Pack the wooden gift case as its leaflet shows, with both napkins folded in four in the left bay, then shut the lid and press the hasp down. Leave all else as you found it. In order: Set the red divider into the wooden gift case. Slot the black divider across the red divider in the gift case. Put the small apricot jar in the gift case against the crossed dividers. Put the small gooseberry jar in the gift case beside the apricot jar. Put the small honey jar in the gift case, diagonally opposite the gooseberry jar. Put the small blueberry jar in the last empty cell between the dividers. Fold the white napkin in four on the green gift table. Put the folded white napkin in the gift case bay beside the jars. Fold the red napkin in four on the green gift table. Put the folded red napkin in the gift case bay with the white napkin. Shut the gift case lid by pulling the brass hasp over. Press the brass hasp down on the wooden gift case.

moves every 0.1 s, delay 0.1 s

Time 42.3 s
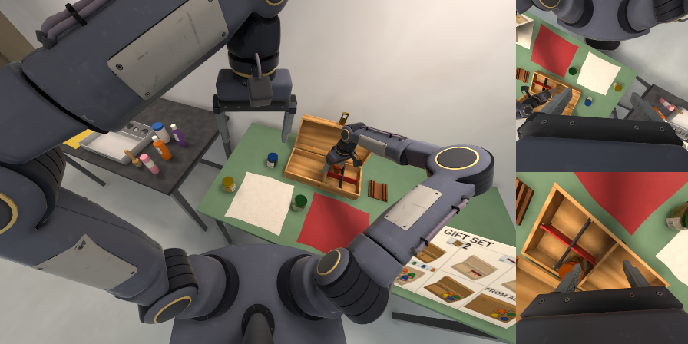C555 R585668368500600501408500462078e609573302 L500564316500600500400500499110e442529268 E500555

R452501458500500500500e492480493
R452502459e489483496
R452502459e487484499
R454501459e486486501
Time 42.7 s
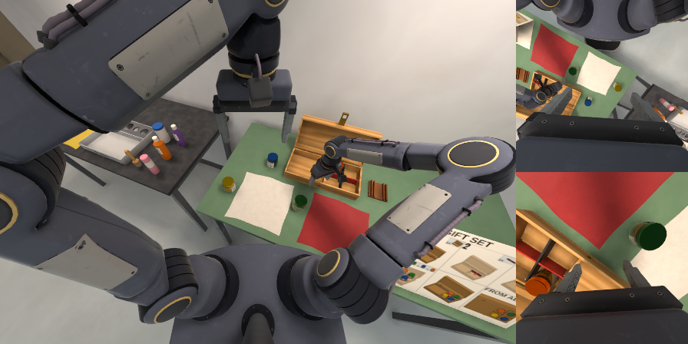C555 R566669351501600501408501462078e604565300 L500564316500600500400500499110e442529268 E500555

R458500463e487488503
R465500469
R475499478
R484499486
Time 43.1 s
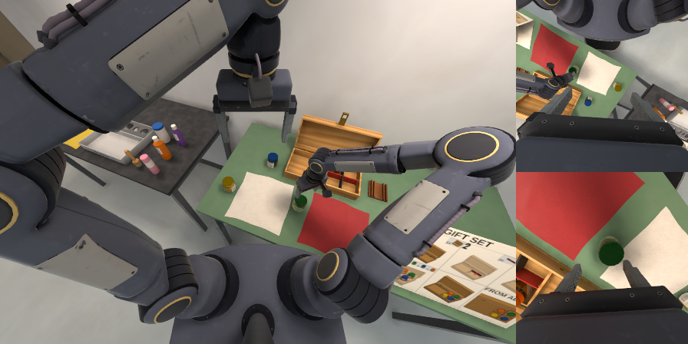C555 R552670338500600501408501462078e599560301 L500564316500600500400500499110e442529268 E500555

R492499493
hold
hold
hold
hold
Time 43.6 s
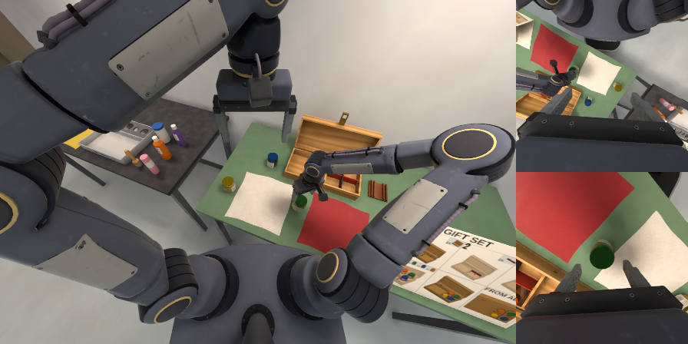C555 R550670336500600500408500462078e598560302 L500564316500600500400500499110e442529268 E500555

hold
hold
R500500499
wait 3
R499511498
R500522498
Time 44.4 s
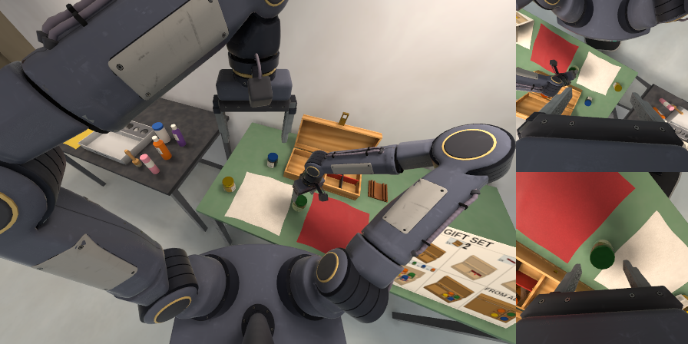C555 R550671336500600501408500462078e598561303 L500564316500600500400500499110e442529268 E500555

R500525498
R500522499500500500500
R499518498e501515512
R499514499
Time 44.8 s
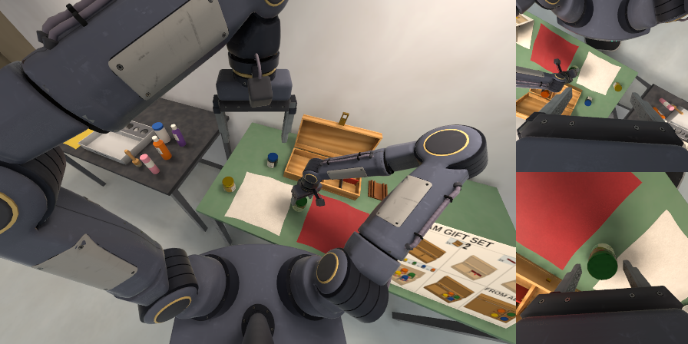C555 R550681336500600500408500462078e598567309 L500564316500600500400500499110e442529268 E500555

R500508499
hold
hold
R499499499500500500460
R499499499500500500460
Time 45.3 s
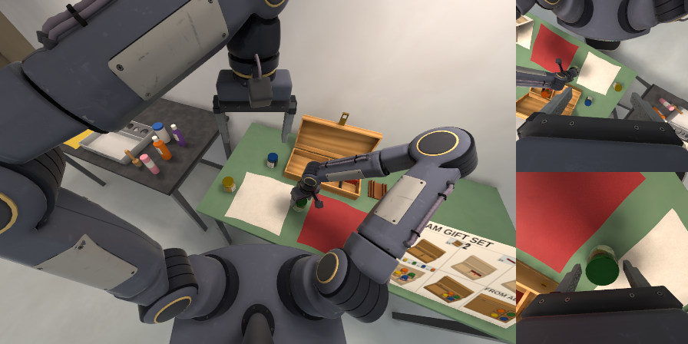C555 R550683336500600500408500462078e598569310 L500564316500600500400500499110e442529268 E500555

R499499499500500500460
hold
R500499499500500500460
hold
hold
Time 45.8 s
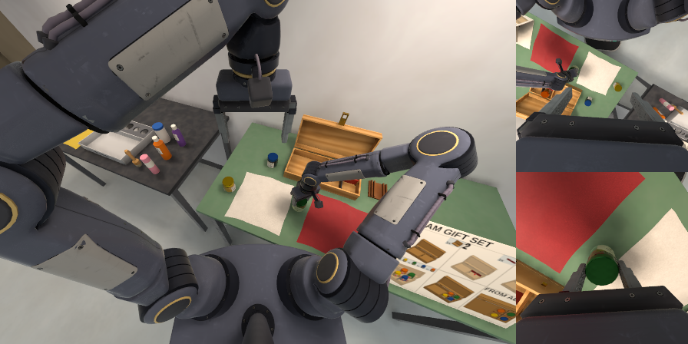C555 R550683336500600500408500462058e598569310 L500564316500600500400500499110e442529268 E500555

hold
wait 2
R504489501
R511478503
R526471507
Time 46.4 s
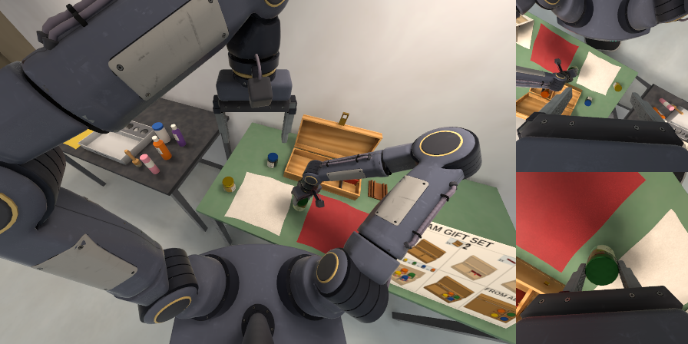C555 R552679337500600500408500462058e599566306 L500564316500600500400500499110e442529268 E500555

R538469510
R546468513
R547468514e514489467
R547471515
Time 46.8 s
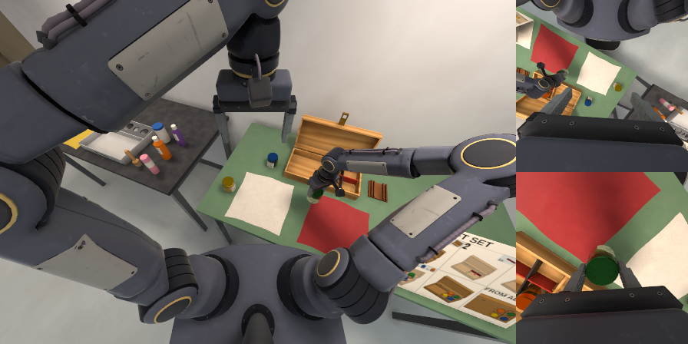C555 R570667342500600500408500462058e606559292 L500564316500600500400500499110e442529268 E500555

R549473516
R550477519
R552481522
R551488524e512514500
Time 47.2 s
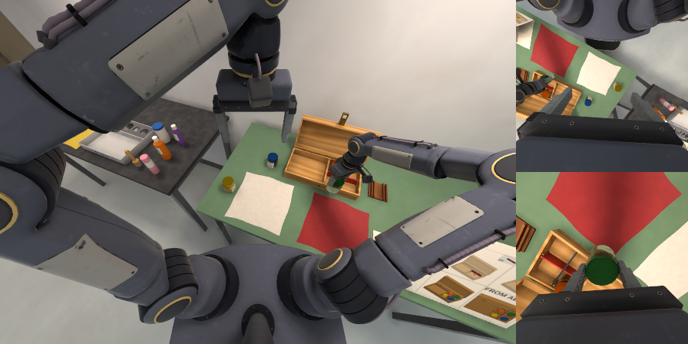C555 R591658350499600500408499461058e609559285 L500564316500600500400500499110e442529268 E500555

R552493526e513520506
R549499528e512524513
R548502530e510526518
R544507534e508532525
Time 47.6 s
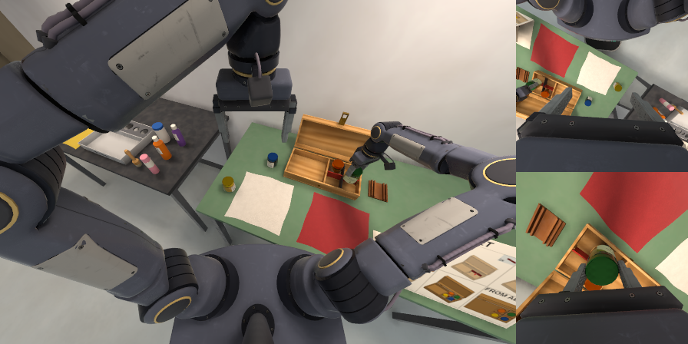C555 R612657362499600500408499462058e614568290 L499564316500600500400500499110e442529268 E500555

R536512537
R525518537
R512521532
R503519520
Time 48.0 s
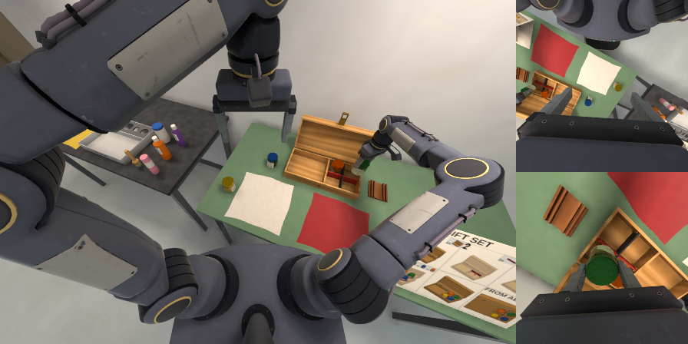C555 R624664377499600499408499462058e614583302 L499564316500600500400500499110e441529268 E500555

R500514509
R499507502
hold
hold
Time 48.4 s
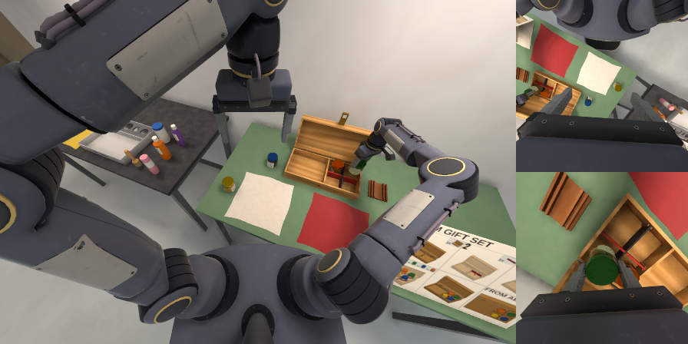C555 R624669379500600500408500462058e614586305 L499564316500600500400500499110e442529268 E500555

hold
hold
hold
R498497499
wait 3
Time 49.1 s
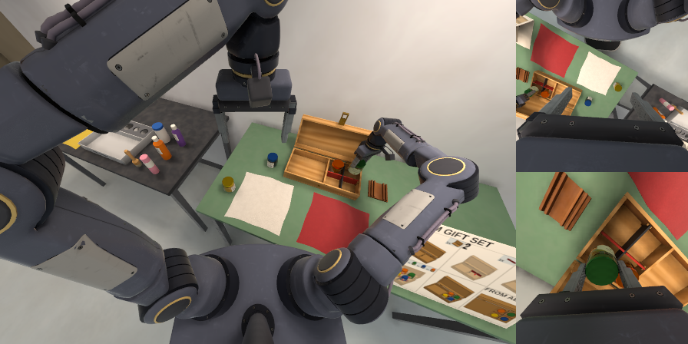C555 R624668379500600500408500462058e614586305 L499564316500600500400500499110e442529268 E500555

R499509499
R499520500
R499525499
R499523499
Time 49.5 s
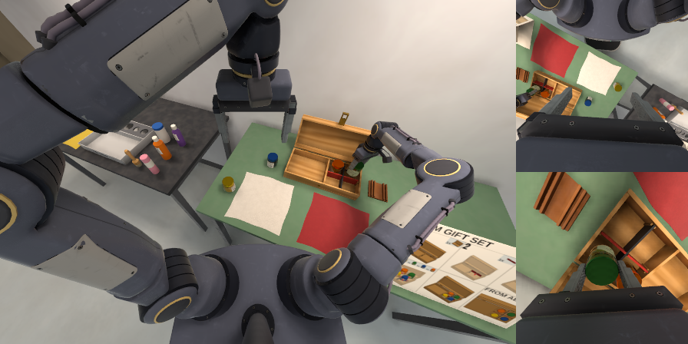C555 R624675379500600500408500462058e614590306 L499564316500600500400500499110e442529268 E500555

R499516499
R499512499500500500512
hold
hold
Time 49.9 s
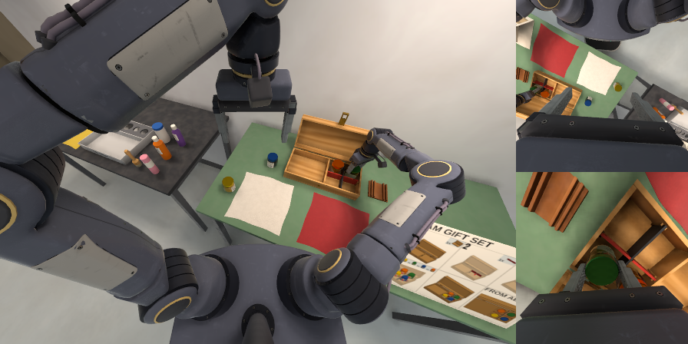C555 R624681380500600500408500462065e614593307 L499564316500600500400500499110e442529268 E500555

hold
hold
hold
R497485498e501494497 L486508504
R491471498500500500504e500485494 L471516510501500500500
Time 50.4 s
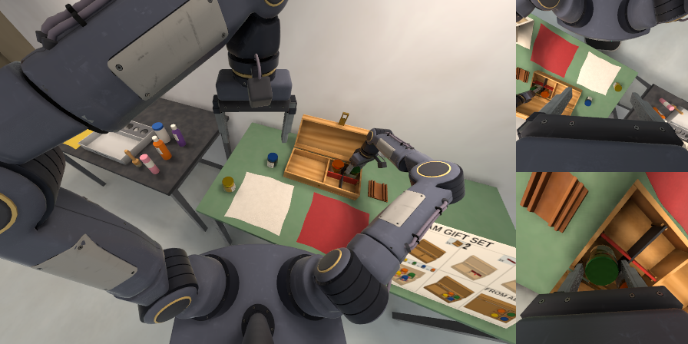C555 R623680379500600500408500462070e614592307 L498566316500600500400500499110e440529267 E500555

R473469496e497477493 L458523514502500500500
R454478494500500500507 L453526516503500500500
R443484493 L451529518503500500500
R439487492 L450529518
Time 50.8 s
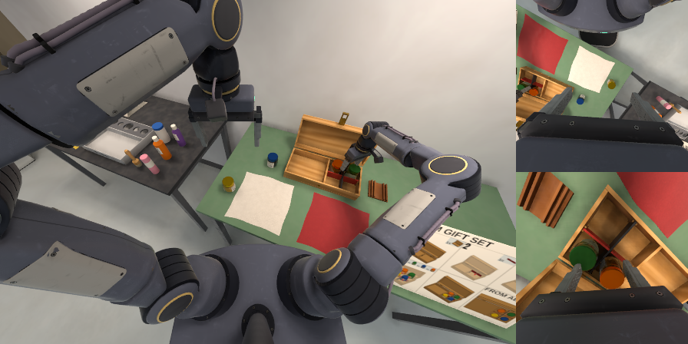C555 R608670378500600500408500462077e612582305 L480576323500600503400500499110e431530262 E500555

R438492491500500500500e487482504 L450529518502500500500
R437494491e486487507 L450529518502500500500
R438496491 L451529517503500500500
R439497492 L452528517
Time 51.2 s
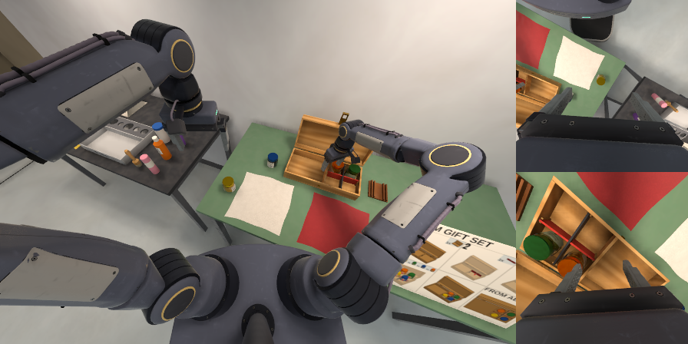C555 R583667374500600500408500462077e606575307 L460589331500600505400500499110e425532257 E500555

R437498492 L450529518502500500500
R439498492e479496516 L451528518502500500500
R438499491e477499518 L451529518503499501500
R438500492e474500519 L452528517503499501500
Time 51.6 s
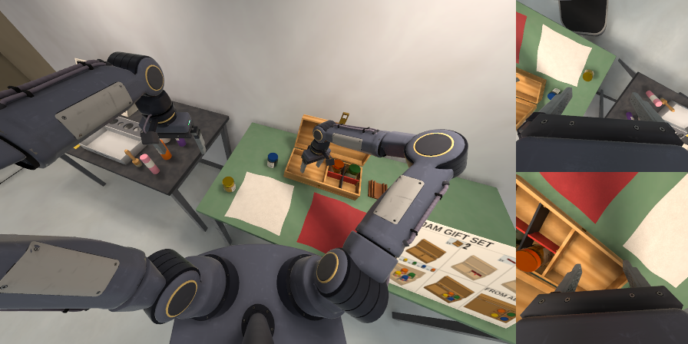C555 R557667371500600500408500462077e597572314 L439601339500600508400500499110e424532257 E500555

R438500492e471501520 L453528517503500500500
R437500492e468503521 L454528517
R439500492e466504520 L460524515502500501500
R440501493e464505520 L469518511502500501500
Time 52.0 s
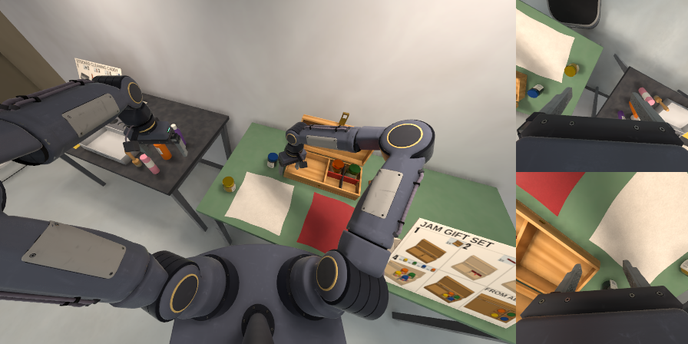C555 R531667368500600500408500462077e583573322 L421613346500599511400500499110e426532264 E500555

R440500493e461506519 L480511507
R438500493e458508518 L489506504
R438501492e456509515 L495502501
R439501493e455511513
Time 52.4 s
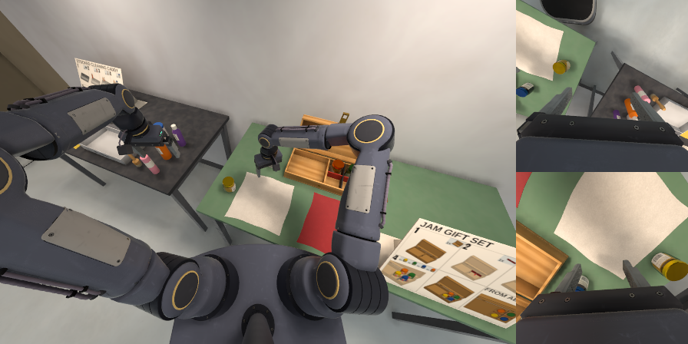C555 R505668365500600500408500462077e566576329 L415616348500599512400500499110e426533267 E500555

R440501493e453512511
R440502493e451513508
R440502493e450514505
R443502494e452515502
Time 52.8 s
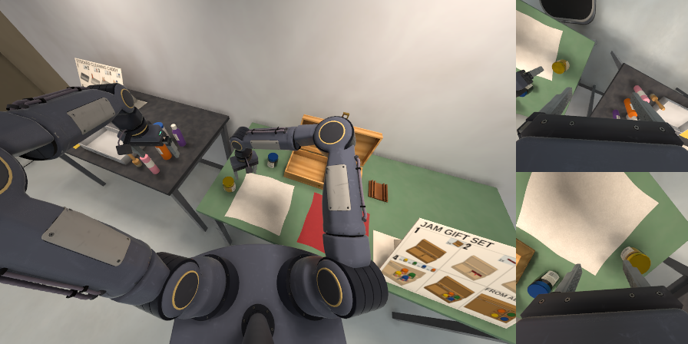C555 R480669362500600500408500462077e546580332 L415616348500599512400500499110e426533267 E500555

R454500495e460513500
R465500495e470510498
R479500497
R489500498
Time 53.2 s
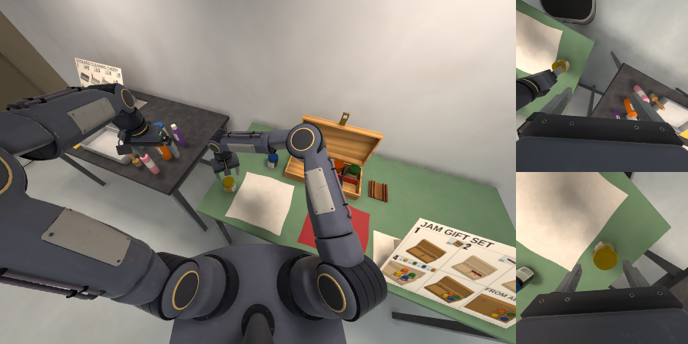C555 R464669360500600500408500462077e532585331 L415616348500599512400500499110e426533267 E500555

hold
R500499499
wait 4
R503499499 L502499498
L503498498
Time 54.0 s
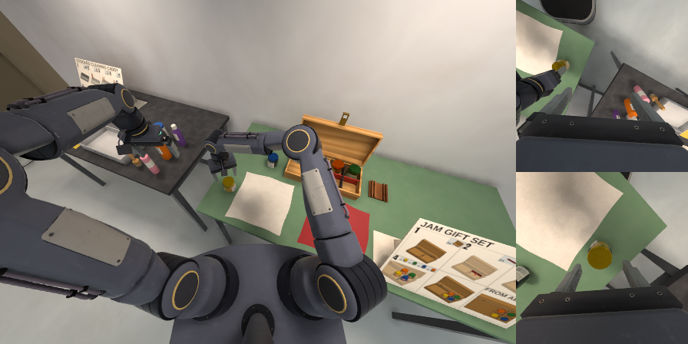C555 R463669360500600500408500462077e532585331 L415616348500599512400500499110e426533267 E500555

hold
hold
hold
R503511499
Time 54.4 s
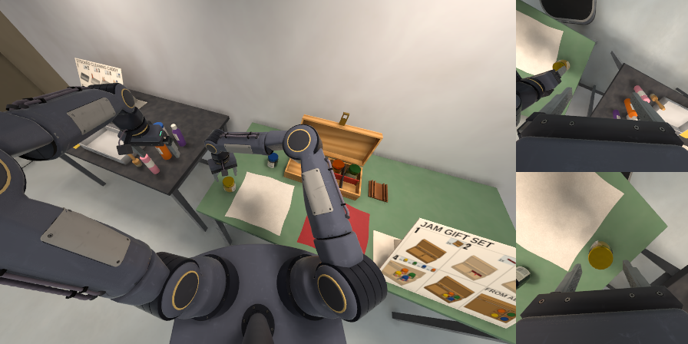C555 R464669360500600500408500462077e532585331 L415616348500599512400500499110e426533267 E500555

R505522499
R505527499
R503523499
R502520499
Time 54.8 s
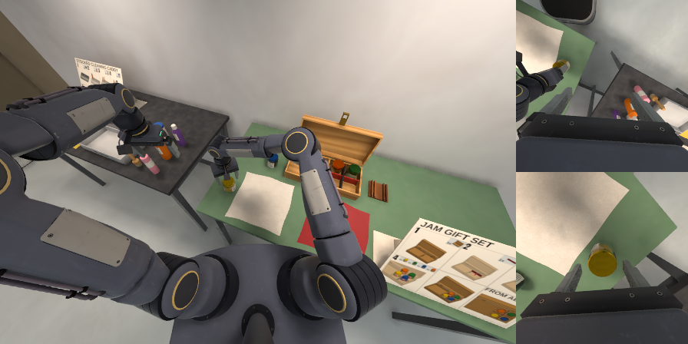C555 R465679360500600500408500462077e531589332 L415616348500599512400500499110e426533267 E500555

R501514499
R501508499
hold
hold
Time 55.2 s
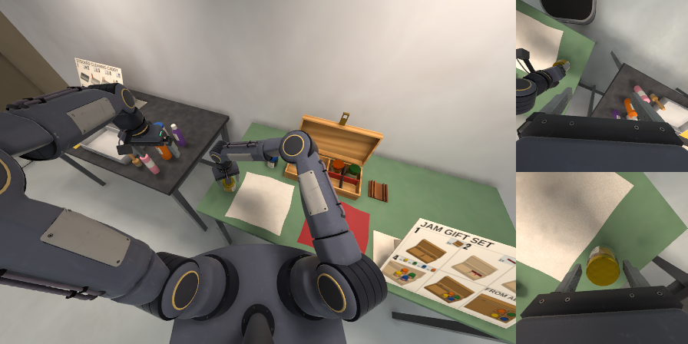C555 R465683360500600500408500462077e531592333 L415616348500599512400500499110e426533267 E500555

R501499499500499500460
R501499499500499500460
R501499500500500500460
hold
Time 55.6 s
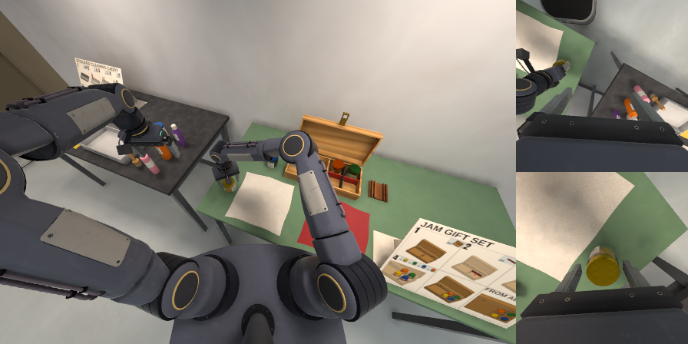C555 R465683361500600500408500461068e531592333 L415616348500599512400500499110e426533267 E500555

R501499499500500500467
hold
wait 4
R507489499e509496501
R515478499
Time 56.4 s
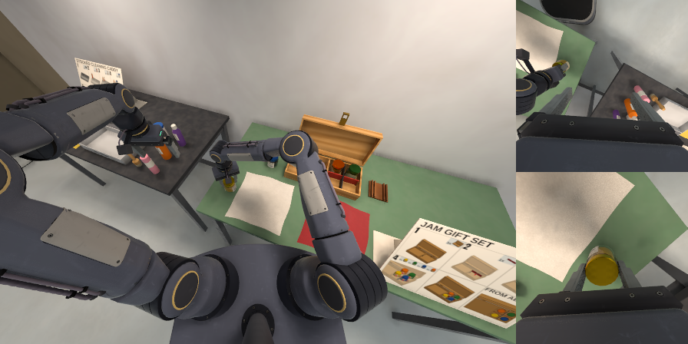C555 R465683360500600500408500461058e532591333 L415616348500599512400500499110e426533267 E500555

R530470500
R544469500
R553470500
R555472500e549476492
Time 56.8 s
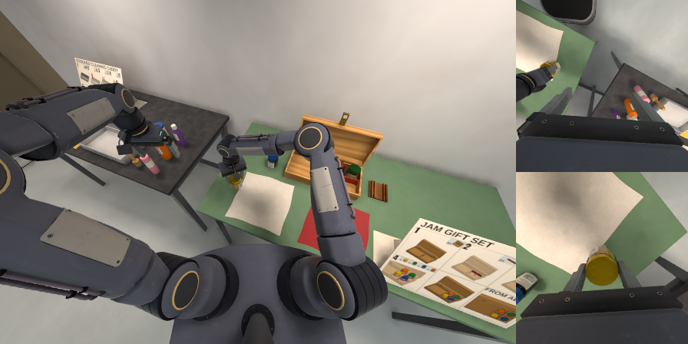C555 R479672361500600500408500461058e547580332 L415616348500599512400500499110e426533267 E500555

R558476501e551479489
R559480501e548482487
R561483501e547482483
R559486501e544485481
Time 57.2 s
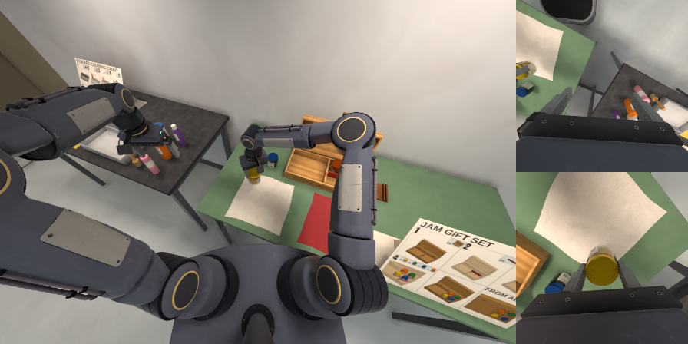C555 R502663362500600500408500461058e568572326 L415616348500599512400500499110e426533267 E500555

R561489501e543488479
R560490501e540490478
R560491502e537491477
R561492502e535492476
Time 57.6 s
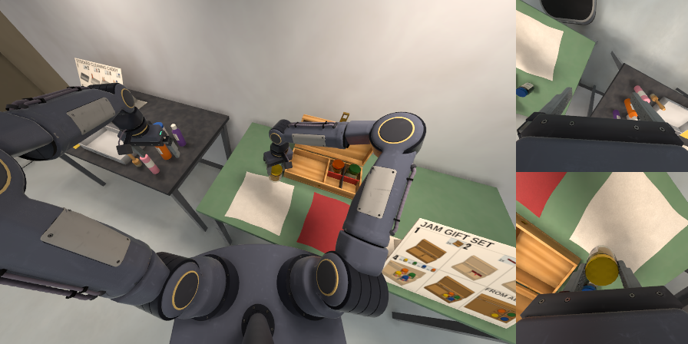C555 R527659363500600500408500461058e585567317 L415616348500599512400500499110e426533267 E500555

R561493501e532494475
R560493501e529495475
R560494502e526497476
R561495502e524498478
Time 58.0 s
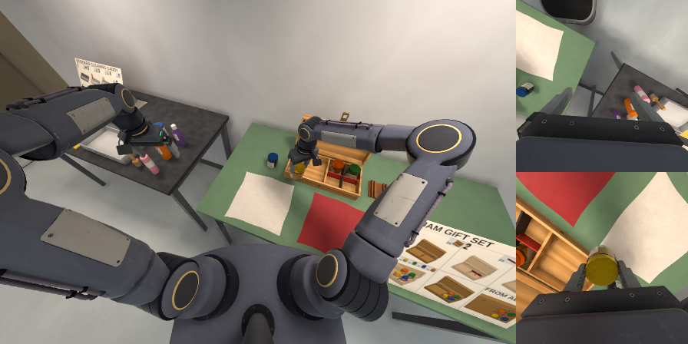C555 R552656364500600500408500461058e597564307 L415616348500599512400500499110e426533267 E500555

R561498502e522501480
R559500502e519503483
R559505503e518508486
R556511503e517512491
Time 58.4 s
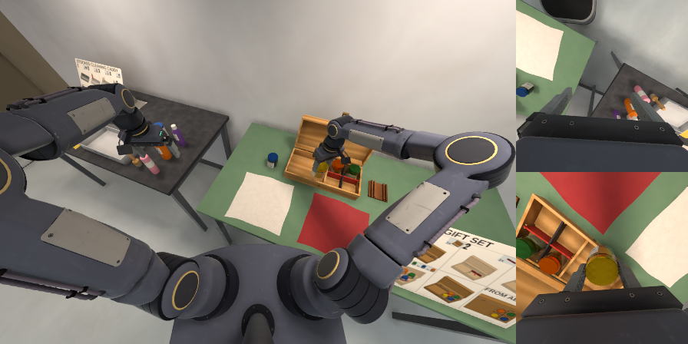C555 R578657365500600500408500461058e606566299 L415616348500599512400500499110e426533267 E500555

R547519503e515516497
R538523503
R521521502
R510515500
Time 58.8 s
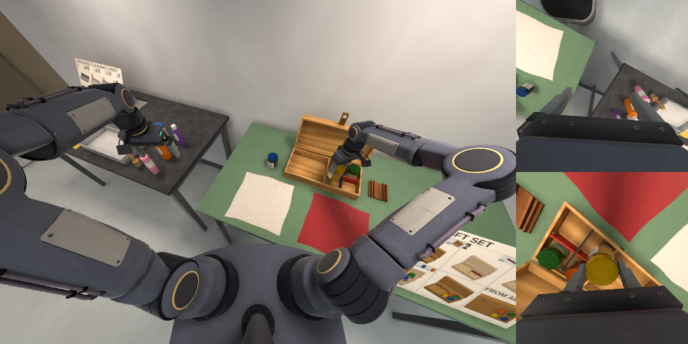C555 R596665367500600500408500461058e611572299 L415616348500599512400500499110e425533267 E500555

R502507499
hold
hold
hold
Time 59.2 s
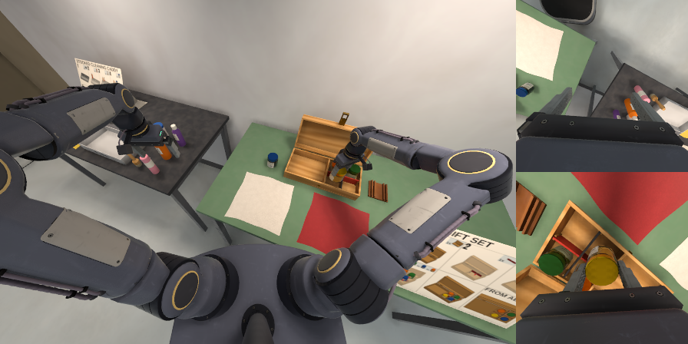C555 R597668367500600500408500461058e612573299 L415616348500599512400500499110e425533267 E500555

hold
hold
R498498499
hold
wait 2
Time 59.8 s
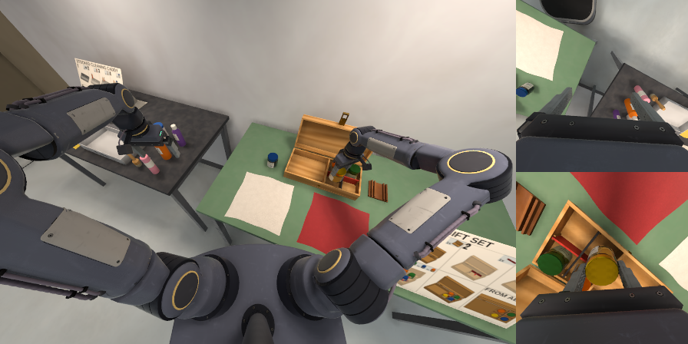C555 R597668367500600500408500461058e612573299 L415616348500599512400500499110e425533267 E500555

R499509500
R498520501
R498526500
R499523500
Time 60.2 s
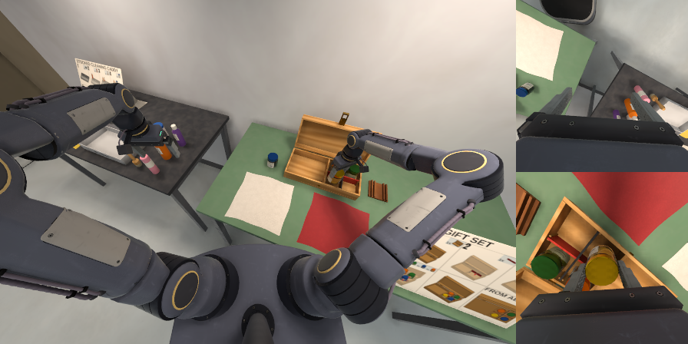C555 R597676367500600500408500461058e612577302 L415616348500599512400500499110e425533267 E500555

R500517499
R500512499501500500512
R500505499
R499501499500500500500
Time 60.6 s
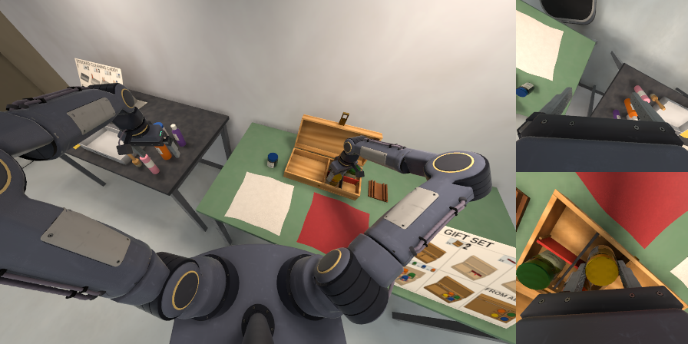C555 R597681368500600501408500461066e612580303 L415616348500599512400500499110e425533267 E500555

hold
hold
hold
R498485499e501495496
R494472501500500500506
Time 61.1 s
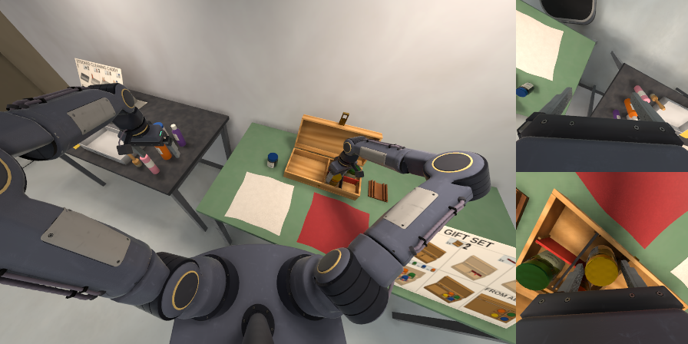C555 R597681368500600500408500461070e612579303 L415616348500599512400500499110e425533267 E500555

R480470508
R463479516500500500508
R452487521
R448494522e477506527
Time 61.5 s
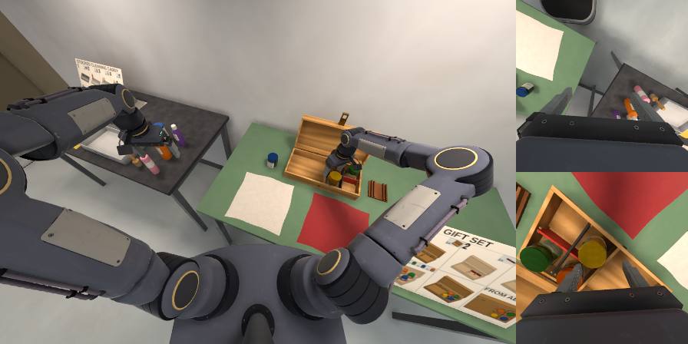C555 R586671373500600500408500461078e606576308 L415616348500599512400500499110e426533267 E500555

R446498521e475511529
R446499521
R446500521
R446501522
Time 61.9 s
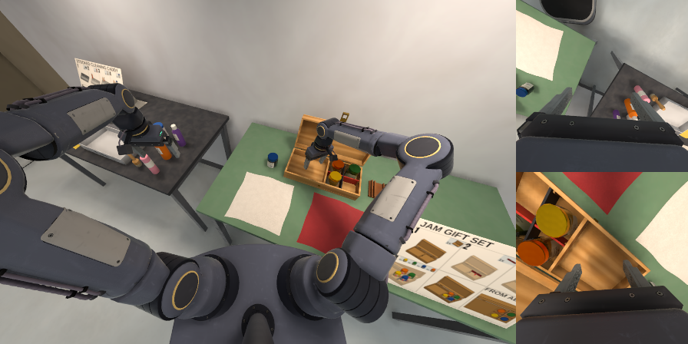C555 R564670381500600500408500461078e594580319 L415616348500599512400500499110e426533267 E500555

R445501522
R447500522e462517525
R446499522e459519524
R447499522
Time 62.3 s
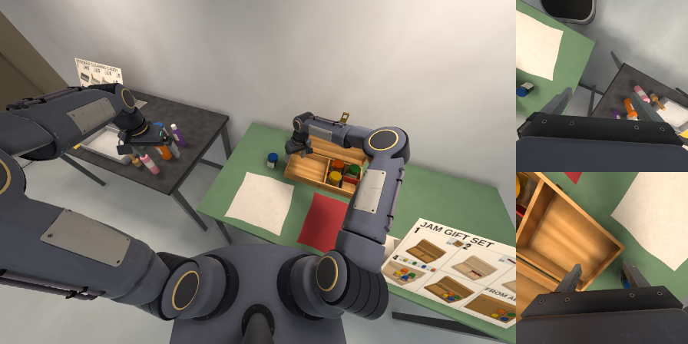C555 R541670391500600500408500461078e578586330 L415616348500599512400500499110e426533267 E500555

R454498519
R462497516
R475497511
R484497507
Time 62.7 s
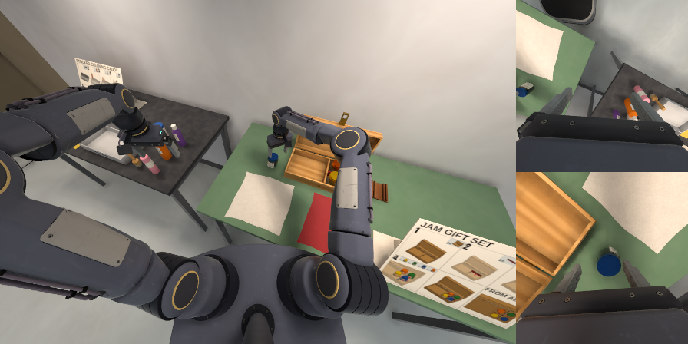C555 R523670399500600500408500461078e563591335 L415616348500599512400500499110e426533267 E500555

R493498503
R498499500
hold
hold
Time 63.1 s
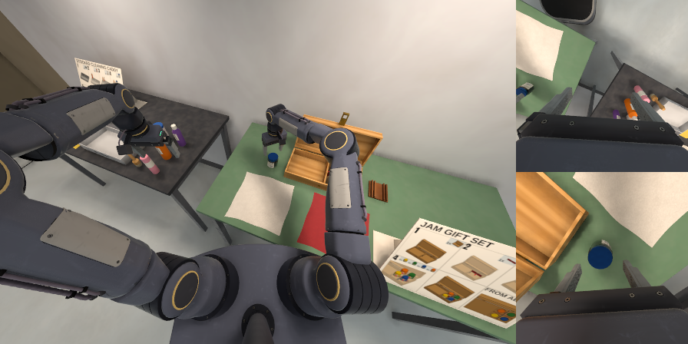C555 R520670400500600500408500461078e561592335 L415616348500599512400500499110e426533267 E500555

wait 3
R501499499
R502499499
hold
hold
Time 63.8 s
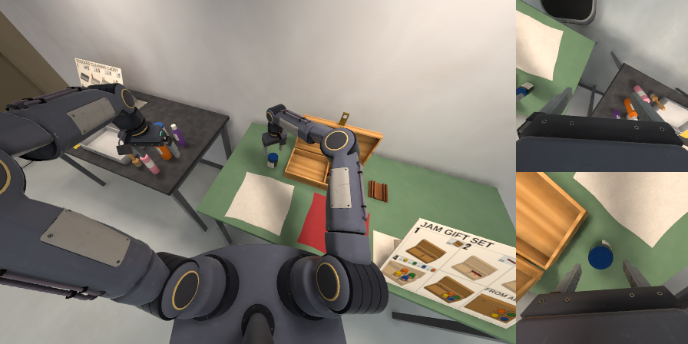C555 R521670400500600500408500461078e561592335 L415616348500599512400500499110e426533267 E500555

hold
R501511499
R503522499
R503526499
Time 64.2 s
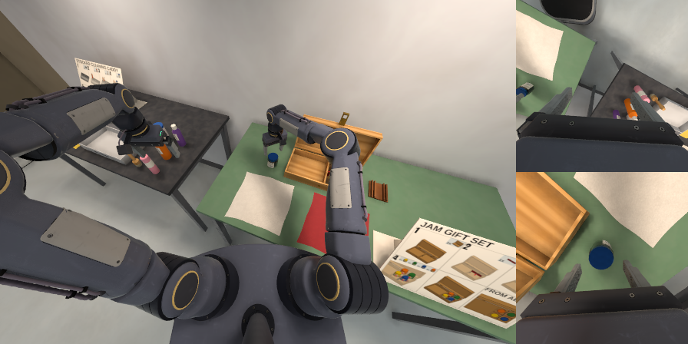C555 R521673400500600500408500461078e561594336 L415616348500599512400500499110e426533267 E500555

R502523500
R501519499
R501515499
R501508499
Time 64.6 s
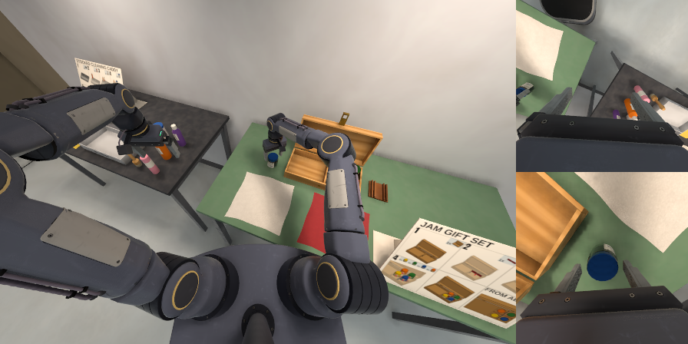C555 R521682400500600500408500461078e560599337 L415616348500599512400500499110e426533267 E500555

R501502499
Re502504500
R500499499500501500460
R501500499500501500460
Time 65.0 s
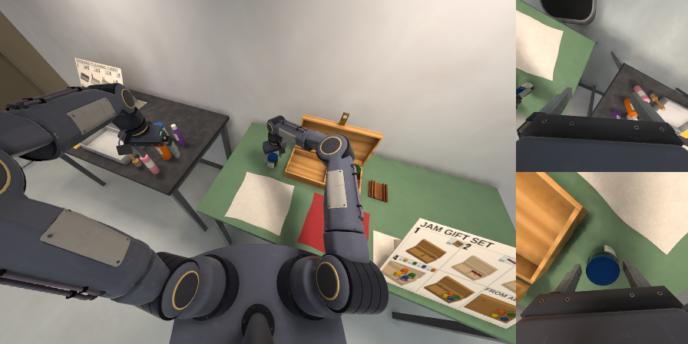C555 R521683400500600500408500461078e561600337 L415616348500599512400500499110e426533267 E500555

R500499499500500500460
hold
hold
R501499499500500500469
